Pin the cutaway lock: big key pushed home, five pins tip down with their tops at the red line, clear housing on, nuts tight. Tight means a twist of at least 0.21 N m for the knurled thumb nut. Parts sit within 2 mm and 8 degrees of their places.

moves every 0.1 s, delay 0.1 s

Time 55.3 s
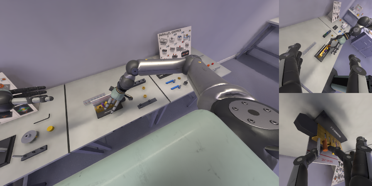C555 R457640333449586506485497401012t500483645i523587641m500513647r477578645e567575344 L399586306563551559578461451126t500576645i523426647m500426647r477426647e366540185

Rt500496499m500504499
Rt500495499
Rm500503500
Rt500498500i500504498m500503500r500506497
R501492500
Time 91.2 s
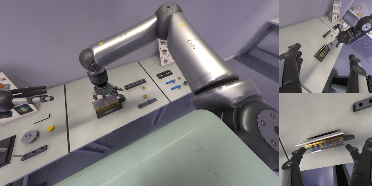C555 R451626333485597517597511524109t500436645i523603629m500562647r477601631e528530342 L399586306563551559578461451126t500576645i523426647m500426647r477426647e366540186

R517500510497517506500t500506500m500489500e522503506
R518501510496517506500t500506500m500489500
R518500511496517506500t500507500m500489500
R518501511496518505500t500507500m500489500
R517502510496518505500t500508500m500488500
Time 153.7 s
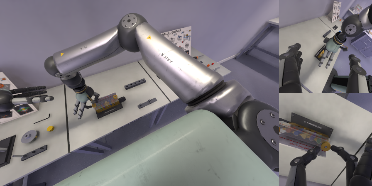C555 R430631321500600500440500420027t500477645i523603629m500521647r477602629e500533326 L399586307563551559578461451126t500576645i523426647m500426647r477426647e367540186

Rt500505500m500501500
Rt500505500
Rt500505500
Rt500505498i500498502m500489497r500499501
R501500498500503500500t500504498i500496503r500497503
R501501497500509500500t500504498i500495504m500488497r500496504e497502498
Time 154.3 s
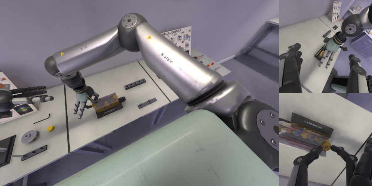C555 R430631322500600500440500420020t500483645i523602630m500521647r477602630e500532326 L399586307563551559578461451126t500576645i523426647m500426647r477426647e367540186

R501502497500514500500t500505498m500491497r500495504
R501503498500515500500i500497502m500493498r500498501
R501504498500515500500
R502504498500515500500m500494498r500499500
R502504499500515500500r500499501
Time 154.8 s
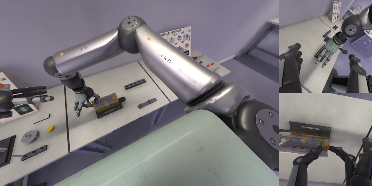C555 R429631321500600500422500438016t500483644i523596634m500517645r477598633e499534326 L399586307563551559578461451126t500576645i523426647m500426647r477426647e366540186

R501504499499516500500
R502504499499512499500t500506498i500499501m500492498r500499502
hold
R502504498500501500500t500506498i500498502m500491498r500497502
Rt500506498i500498502m500490497r500499500
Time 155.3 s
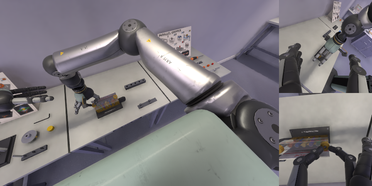C555 R429631321500600500411500454012t500486643i523595635m500515644r477596635e499536327 L399586307563551559578461451126t500576645i523426647m500426647r477426647e366540186

Rt500507498i500498502m500489496
R502504499500504500500i500497502m500488496r500498501
R502504499500510500500t500508497m500486495r500497502
R502504499500515500500e498503499
R502505499500517500500t500510496i500498501m500484494r500497502e497498497
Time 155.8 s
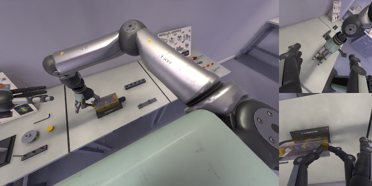C555 R429631321500600500407500463011t500486643i523592637m500514644r477593636e499537327 L399586307563551559578461451126t500576645i523426647m500426647r477426647e366540186

R502505499500513500500e497498497
R502504499499506500500t500512496i500498501m500482493r500498502
Rt500513495i500498501m500481492r500498502
Rm500480491r500497502
Rt500514494i500498501m500479490
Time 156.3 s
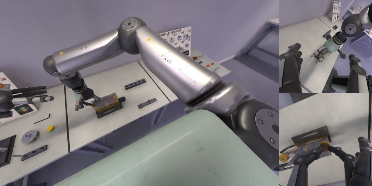C555 R429631321500600500403500476011t500486643i523589639m500514645r477590639e499535327 L399586307563551559578461451126t500576645i523426647m500426647r477426647e366540186

R502505498500504500500t500515493m500478489
R502505498500509500500t500516493i500498501m500477489r500498501
R502505499500513500500i500498502m500475488
R502505499500515500500t500517492m500474487r500498501e497506499
R502505498500512500500e497502498
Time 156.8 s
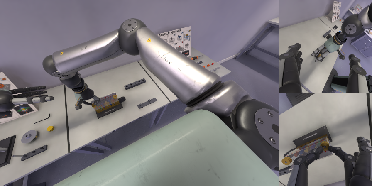C555 R429631321500600500401500490011t500486643i523587640m500514645r477587640e499536327 L399586307563551559578461451126t500576645i523426647m500426647r477426647e366540186

Rt500519491i500497501m500472485r500498501
R502505498499502500500
Rt500520490i500498501m500470484r500497502
Rt500521490i500498501m500469483
R502503498t500515494i500501500m500475488r500500501
R502500498t500486507i500508495m500506505r500508495
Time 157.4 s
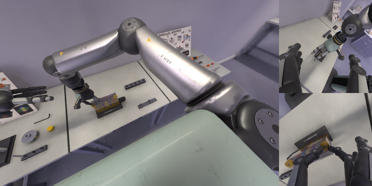C555 R429631321500600500400500497011t500486643i523584642m500514645r477584642e499535327 L399586307563551559578461451126t500576645i523426647m500426647r477426647e366540186

R505492500501499501500t500452506i500516490m500545506r500513491
R512482502502495502500t500439501i500516489m500557502r500512491
R520479506503490504500t500447496i500512491m500554497r500513490
R526484509504486505500t500471494m500529494r500508494
R529491510505483505500t500487495i500503497m500511496r500505496
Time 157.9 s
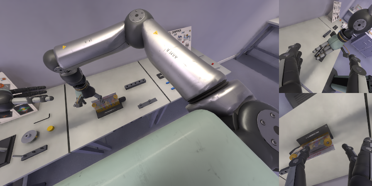C555 R434625323497600503401497488108t500437650i523600632m500563650r477597633e506530330 L399586307563551559578461451126t500576645i523426647m500426647r477426647e367540186

R528493510506482505500r500502498e533486514
R528493510506483505500
R528492510505483505500i500503497m500501500
R529493511505482505500
R530493511505482505500t500499500
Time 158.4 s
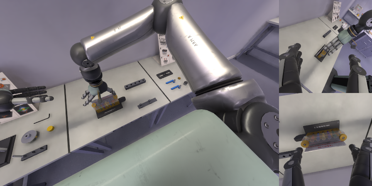C555 R448621329485598510410491457126t500425645i523600631m500574646r477602629e525524339 L399586306563551559578461451126t500576645i523426647m500426647r477426647e367540186

R530493511505483505500
R528493511505483505500e542495506
R529493511506482505500e544496504
R528493510506483505500e546500503
R529494511505483505500e548504501
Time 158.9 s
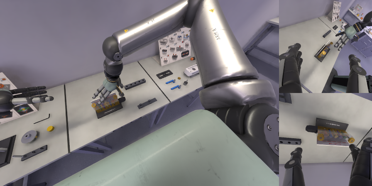C555 R462617335472595512431489428126t500424645i523601631m500574647r477603629e549521343 L399586306563551559578461451126t500576645i523426647m500426647r477426647e366540186

R529493511505483505500e549505498
R529493511506482505500e551507495
R529493511506482505500e549509492
R529493511505483505500
R529493512505483506500
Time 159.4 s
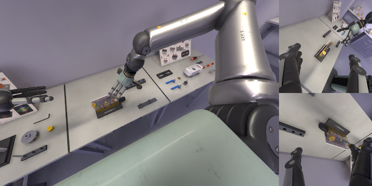C555 R477614341459591510459492409126t500424645i523601631m500574647r477603629e576524341 L399586306563551559578461451126t500576645i523426647m500426647r477426647e366540185

R528494511505483505500
R527494510505483505500
R522494509505486504500
R515496506503491502500
R508498503502495501500
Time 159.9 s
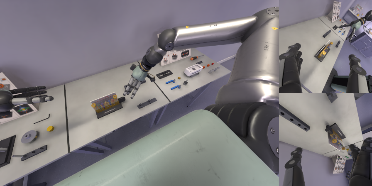C555 R490611347448585504490498401126t500424645i523601631m500574647r477603629e600531333 L398586306563551559578461451126t500576645i523426647m500426647r477426647e366540186

R504499501501497501500
R502499500
hold
hold
hold
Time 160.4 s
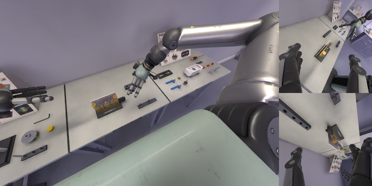C555 R493610348447585502495500400126t500424645i523601631m500574647r477603629e603533332 L398586306563551559578461451126t500576645i523426647m500426647r477426647e366540186

hold
hold
hold
hold
hold
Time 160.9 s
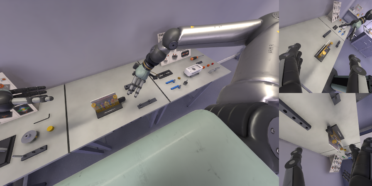C555 R493610348447585502495500400126t500424645i523601631m500574647r477603629e603533332 L398586306563551559578461451126t500576645i523426647m500426647r477426647e366540186

hold
hold
hold
hold
hold
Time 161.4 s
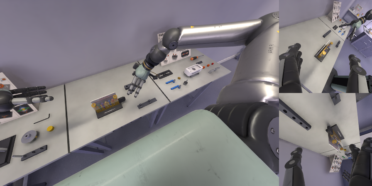C555 R493610348447585503495500400126t500424645i523601631m500574647r477603629e603533332 L398586306563551559578461451126t500576645i523426647m500426647r477426647e366540186

done
